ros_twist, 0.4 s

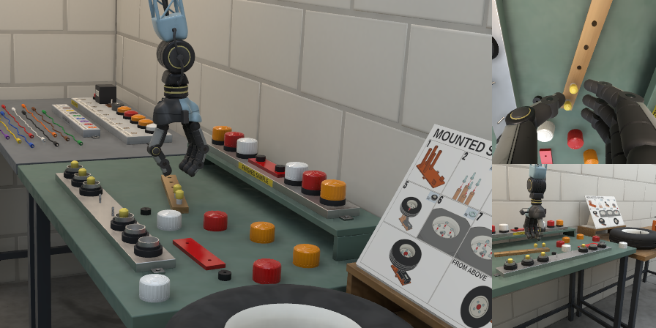R 685 78 950, 4 -2 -100, 97 -25 4, 31, tips 0 -28 176, 30 26 178, 0 26 178, -30 26 178. Camera -478 -1518 1448, 64 73 -24, 76 -65 5

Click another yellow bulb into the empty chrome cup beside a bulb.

twist: {linear: {x: 0.002, y: 0.001, z: -0.013}, angular: {x: 0.00, y: 0.00, z: 0.00}}
gripper: {position: 0.031}
thumb: {thumb_x: 0.000, thumb_y: 0.000, thumb_z: 0.000}
index: {index_x: 0.000, index_y: 0.000, index_z: 0.000}
middle: {middle_x: 0.000, middle_y: 0.000, middle_z: 0.000}
ring: {ring_x: 0.000, ring_y: 0.000, ring_z: 0.000}
